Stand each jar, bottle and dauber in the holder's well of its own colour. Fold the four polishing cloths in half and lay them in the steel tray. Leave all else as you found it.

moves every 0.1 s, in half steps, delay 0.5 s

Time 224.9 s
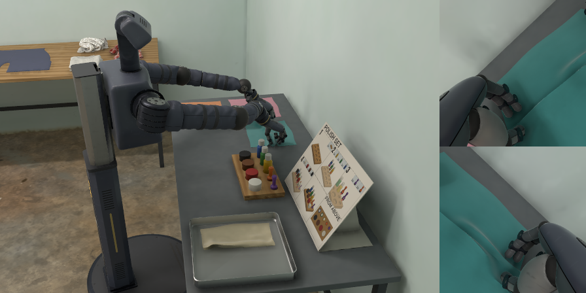C530 R560762713502600501597498525032t516527623i523574625m506574625r490541563l478540556e512690632 L553762762503600500400503500033t515475623i525426625m506429625r490459562l479461558e451697760

Rt499490501i501500500m500503500r500499501l501499502 Lt500492500i500502500m500504499r500500501l500500499
Rt500504501i500499500m500498500r500499499l501499500 Lt501483498i500505499m500508498r500500497l501500497
Rt500513499i500496500m500493499r500500497l501500498 Lt501477497i499509499m500510498r500500497
R496510499t501520496i499492499m500489498 Lt500500501i500500501m500497501r500500502l500500501
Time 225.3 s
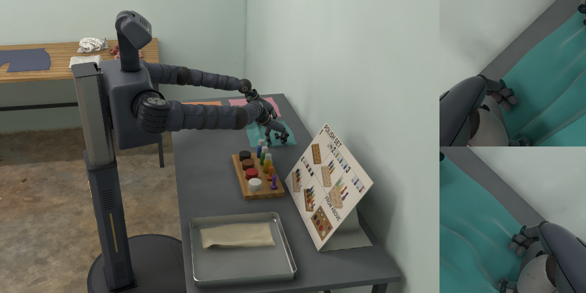C530 R560762713503600501597497524047t516520623i523581625m506582625r490541565l478540558e512689632 L553762762502600500400502500051t515487624i524421625m506422625r490459564l479461560e451697760

Rt502517497r500500497l501500497 Lt499509502i500497501r500500502l500500502
R504510499t501491501i500503500m500501501r500500502l500500502 L502506502t499515502i501495501r500500502
R500508498t499481503m500504502r500500502l500500502 Lt499515502r500500501
R496508498t499479503i501507502m500505502r500500502l500500502 L494508501t499515501i500499500
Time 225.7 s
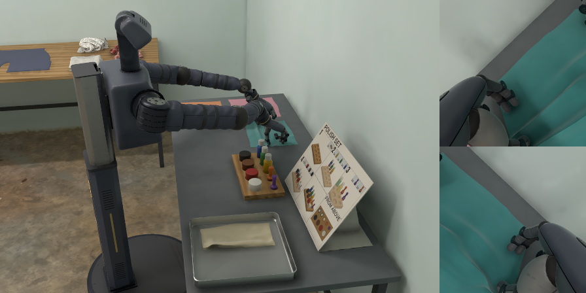C530 R559762713502600501597498525043t515521624i524578625m506580625r490540565l479539558e512690632 L553762762502600500400502499033t516475623i523426625m506429623r490459563l479461557e451697760

Rt498481502i501505501m500504501r500500501l500500501 L494508501t500514500
Rt498481502i500501500m500504501l500500501 L494508503t500512500
R494512499t498480502i500499500 L494508503t500510500
R492512497t498480501
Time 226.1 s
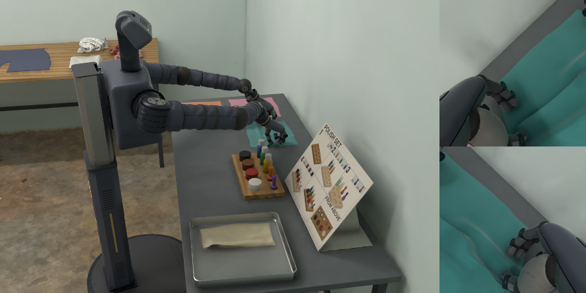C530 R560762713503600501597497525031t516529622i523575625m506574624r490540565l479539558e512690632 L553762762502600500400502500041t515478624i524422626m506423625r490460565l479461559e451697760

Rt498480500i500499500 L494510501
R492510499t498480500
R492510499t498481500m500501500 L494508501t500507500
R492510499
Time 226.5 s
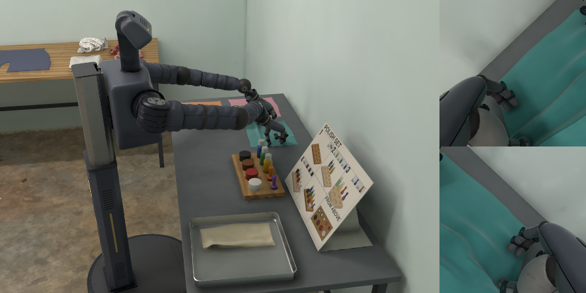C530 R560762713503600501597497524041t516522624i524578626m506578626r490540566l479539559e512689632 L553762762502600500400502500048t515485624i524422626m506423625r490460566l479461559e450697760

Rm500499500 L494508503
R492510499 Lt500506500
R492510499t499489500 L494508503t500506501
R492510499t499490500 Lt500505501
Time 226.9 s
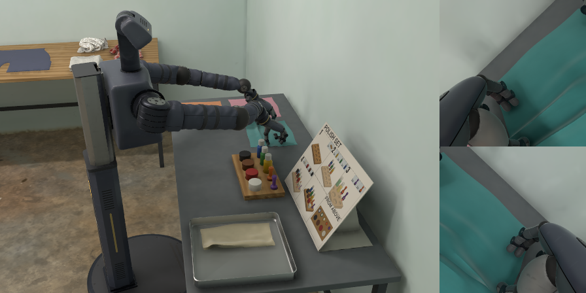C530 R559762712502600501597498524049t515514624i524577626m506579626r490540566l479539559e512689632 L552762762502600500400502500048t515485624i524422626m506423625r490460566l479461559e450697761

Rt499491500 L494508503
Rt499492501
Rt499493501 L496508501
Rt499494500 L496508501
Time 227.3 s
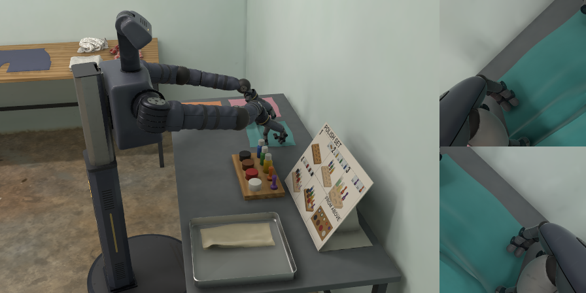C530 R559762712502600501597498524051t515512624i524577626m506578626r490540566l479539559e512689631 L552762762502600500400502500048t515485624i524422626m506423625r490460566l479461559e449697761

hold
Rt499495500
Rt499495500
R496508499t499496500 L498506504
R496502499t500496500 L498500504
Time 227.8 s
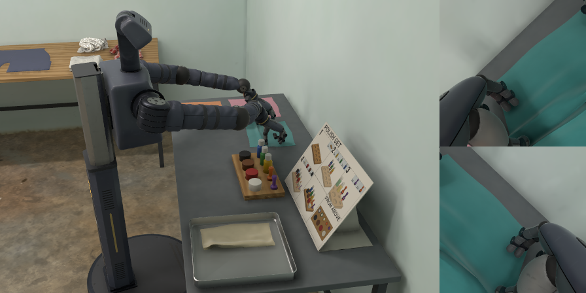C530 R558761712502600501597498524050t515513625i524577626m506578626r490540566l479539559e512689631 L552762762502600500400502500046t515484625i524422626m506423625r490460566l479461559e449697761

R494492499498498498500t500497500 L498490504500498498500
R492480499499498496500 L498480502
R486474498501500494500t500501500 L494472499502500496500t500498499
R474476497501500494500t500504500 L482474498503500494500t500495499
R466486496501500494500t500505500 L472482496501500494500
R460494497501500496500 L466494496501500496500t500497500
R460502495501500496500 L464502495501500496500
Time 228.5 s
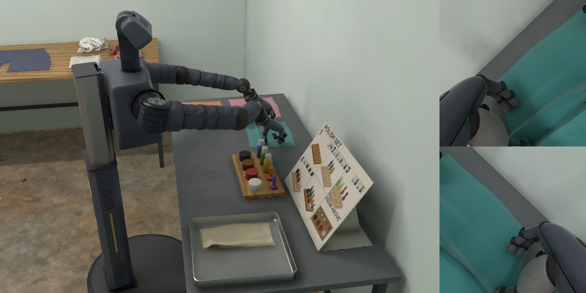C530 R558761712502600500597498525052t515511625i524577626m506578626r490540566l479539559e513688630 L551760763503600500400503499052t515489625i524422626m506423625r490460566l479461559e448696763

R463508493e503498494 L464508495499500496500
R469514494 L472514496
R478518499 L482520498
R488522498 L492522499
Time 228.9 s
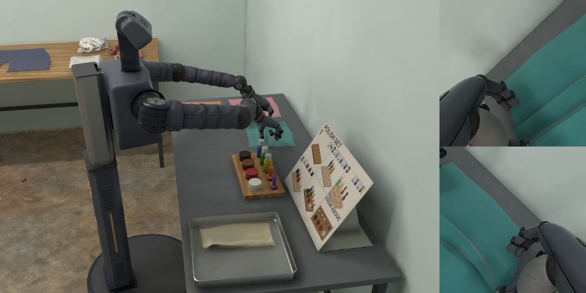C530 R552756712507600501597493525048t515515625i524577626m506578626r490540566l479539559e515687627 L547756762506600501400506499048t515485624i524422626m506423625r490460566l479461559e441695768

R494518499 L498518500
R498512500 L500510498
R500506500500500498500
L500506500i500501499
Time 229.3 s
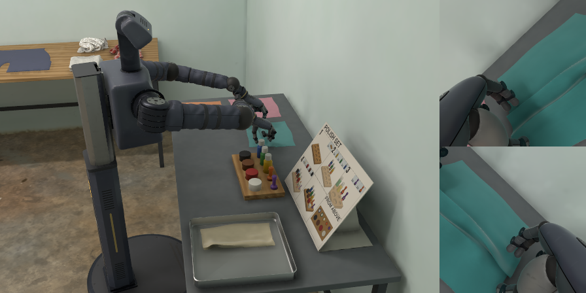C530 R545758710509600501596492525047t515516625i524577626m506578626r490540566l479539559e515687626 L541758761509600501400509499047t515484624i524422626m506423625r490460566l479461559e435696771

Rt501500500 Lm500498501
Rt501500500
Rt501500499 Li500499500m500497501
L500506502m500497502
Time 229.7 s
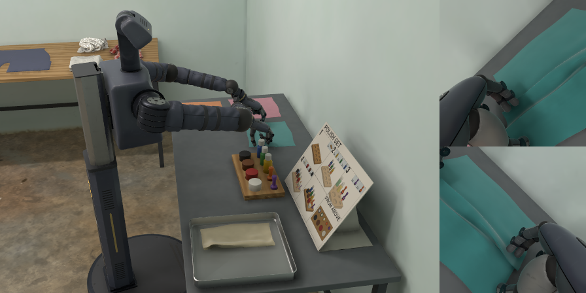C530 R544761710508600501596492525046t514517625i524577626m506578626r490540566l479539559e514689627 L540760761509600501400509499046t515484624i523422626m506424624r490460566l479461559e435697771

R502508500 L500508502
R502510500t501499500 L500510502m500497502
Lm500496501
R502508500t502500501 Lm500499500
Lm500501499
hold
